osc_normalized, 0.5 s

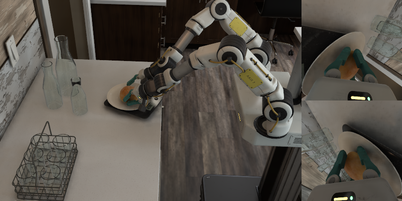R 615 -82 51, 77 0 -64, -64 0 -77, 26. L 626 23 51, 75 -17 -64, 63 -13 77, 7. Camera 484 1162 964, 3 -78 -62, -100 -5 1

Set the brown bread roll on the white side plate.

[-0.217, -0.142, 0.337, 0.003, 0.004, 0.001, -0.75, -0.188, 0.185, 0.339, 0.002, 0.005, 0.009, -0.76]
